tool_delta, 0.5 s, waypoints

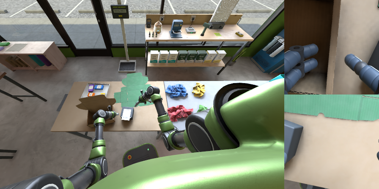R 9 820 430, -4 98 17, 94 -2 34, 126, tips 0 -75 146, 12 74 147, -12 74 147. L -291 929 350, -15 94 31, 97 9 22, 38, tips 0 28 146, 12 -27 147, -12 -27 147. Base. Head -20 57. Camera 1801, 0 84 54, 100 0 0

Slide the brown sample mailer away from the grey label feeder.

R500500500 L496501512500500500481t500489500i500509500m500509500
